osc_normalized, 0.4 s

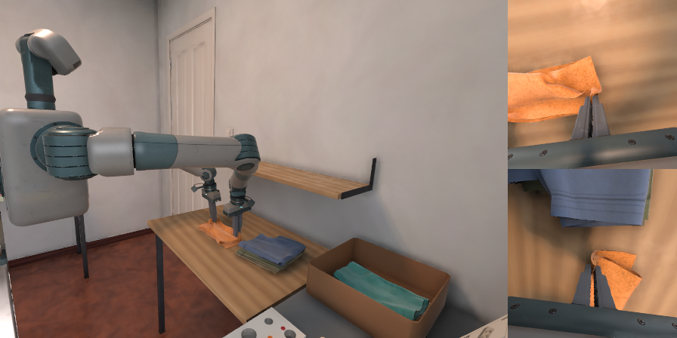R 710 -132 39, 12 11 -99, -98 14 -10, 7. L 735 73 41, 14 -2 -99, 18 98 0, 3. Base. Camera -67 -921 564, 73 66 -19, 67 -74 4

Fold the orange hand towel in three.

[0.000, 0.000, 0.000, 0.000, 0.000, 0.000, 0.91, 0.029, -0.001, -0.036, -0.009, -0.002, 0.031, 0.95, 0.000, 0.000, 0.000]
